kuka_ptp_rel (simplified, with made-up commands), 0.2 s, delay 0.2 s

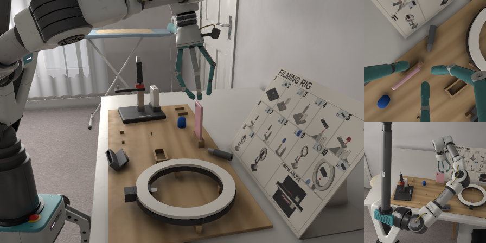R joints 134 26 -103 70 -79 94 5, 723 -112 188, 17 -11 -98, -80 -60 -8, 35, tips 0 -37 199, 16 8 200, -15 8 200. Torso joints 141. Base. Camera 707 -1001 476, -3 92 -39, 100 4 0

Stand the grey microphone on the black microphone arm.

PTP_REL {A1 -2.91, A2 0.92, A3 -1.46, A4 0.82, A5 -1.96, A6 -3.67, A7 -3.30}
GRIP(36.1)
